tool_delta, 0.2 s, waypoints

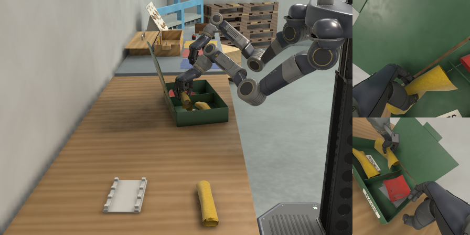R 95 539 2020, -5 100 -4, -82 -7 -57, 39, tips 15 20 124, 23 74 125, 6 74 125, -10 40 66, -21 39 59. L 4 610 1709, -14 98 -14, 96 17 24, 16, tips 14 -27 124, 25 -57 125, 6 -60 126, -10 -43 56, -22 -42 51. Base. Camera 1542, -1 38 92, 100 4 0

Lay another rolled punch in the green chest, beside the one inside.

R500500500500500500499t500500500l500500500 L503501512500500500485t504465486i495516493m499518491r500500500l501501501 B500500500
